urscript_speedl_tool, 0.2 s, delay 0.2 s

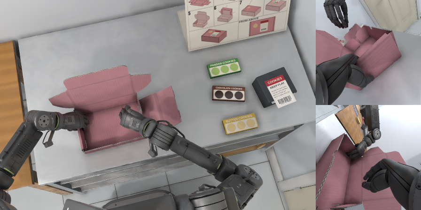R -103 1260 339, -15 84 52, -95 -27 17, 3, tips 13 30 104, 17 46 106, 3 45 106, -11 46 102, -24 47 92. L -293 1379 327, 5 100 1, -97 5 -24, 3, tips 14 -33 103, 19 -49 104, 4 -50 103, -10 -49 101, -22 -50 92. Base. Camera 1402, 0 96 29, 100 0 0

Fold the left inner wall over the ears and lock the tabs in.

speedl(in_tool([0.058, 0.021, -0.004, 0.00, 0.17, 0.69]), a=5) # right
rq_move(253) # right
set_thumb([-0.005, 0.011, 0.000]) # right
set_index([0.000, 0.000, 0.000]) # right
set_middle([0.000, 0.000, 0.000]) # right
set_ring([0.000, 0.000, 0.000]) # right
set_little([0.000, 0.000, 0.000]) # right
speedl(in_tool([0.000, 0.000, 0.000, 0.00, 0.00, 0.00]), a=5) # left
rq_move(255) # left
set_thumb([0.000, 0.000, 0.000]) # left
set_index([0.000, 0.000, 0.000]) # left
set_middle([0.000, 0.000, 0.000]) # left
set_ring([0.000, 0.000, 0.000]) # left
set_little([0.000, 0.000, 0.000]) # left
set_base([0.000, 0.000, 0.00])
